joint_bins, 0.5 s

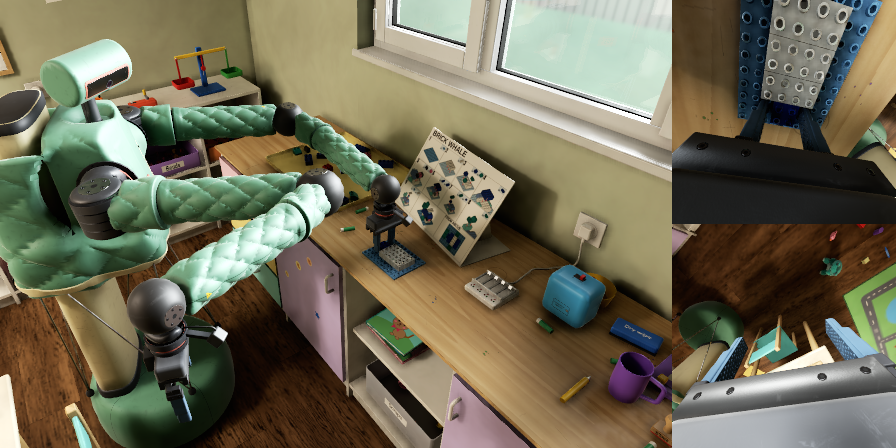R joints 95 13 78 123 80 97 43, 259 -764 958, 0 0 -100, 0 -100 0, 110. L joints 86 4 -96 73 88 -83 -1, 833 -207 745, 0 0 -100, -94 -35 0, 43. Torso joints 508. Camera 420 -1374 1712, 18 79 -58, 97 -24 -3

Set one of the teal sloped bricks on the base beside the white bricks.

128 128 128 128 128 128 128 255 134 135 134 137 131 120 144 101 128
